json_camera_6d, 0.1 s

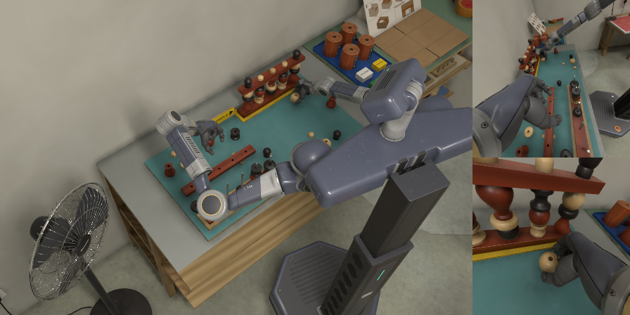R 276 -280 2160, -41 54 73, -6 -82 57, 28, tips 14 16 124, 15 75 126, 6 43 74, -10 41 66, -21 39 60. L -69 -43 1639, 35 69 63, -52 70 -49, 32, tips 15 -14 125, 15 -79 126, 6 -44 74, -10 -40 66, -22 -39 60. Base. Camera 1650, 1 -57 -82
{"right": {"position": [0.276, -0.280, 2.160], "rotation": [-0.908, -0.191, -0.373, -0.063, -0.818, 0.572], "gripper": 0.028, "thumb": [0.014, 0.016, 0.124], "index": [0.015, 0.075, 0.126], "middle": [0.006, 0.043, 0.074], "ring": [-0.010, 0.041, 0.066], "little": [-0.021, 0.039, 0.060]}, "left": {"position": [-0.069, -0.043, 1.639], "rotation": [0.781, 0.160, -0.604, -0.520, 0.702, -0.487], "gripper": 0.032, "thumb": [0.015, -0.014, 0.125], "index": [0.015, -0.079, 0.126], "middle": [0.006, -0.044, 0.074], "ring": [-0.010, -0.040, 0.066], "little": [-0.022, -0.039, 0.060]}, "base": [0.000, 0.000, 0.000]}

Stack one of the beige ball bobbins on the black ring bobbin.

{"right": {"position": [0.276, -0.280, 2.160], "rotation": [-0.908, -0.190, -0.373, -0.064, -0.818, 0.572], "gripper": 0.012, "thumb": [0.015, 0.027, 0.123], "index": [0.016, 0.064, 0.124], "middle": [0.006, 0.043, 0.071], "ring": [-0.010, 0.041, 0.063], "little": [-0.020, 0.039, 0.057]}, "left": {"position": [-0.069, -0.043, 1.639], "rotation": [0.781, 0.160, -0.604, -0.520, 0.702, -0.487], "gripper": 0.032, "thumb": [0.015, -0.014, 0.125], "index": [0.015, -0.079, 0.126], "middle": [0.006, -0.044, 0.074], "ring": [-0.010, -0.040, 0.065], "little": [-0.021, -0.039, 0.060]}, "base": [0.000, 0.000, 0.000]}
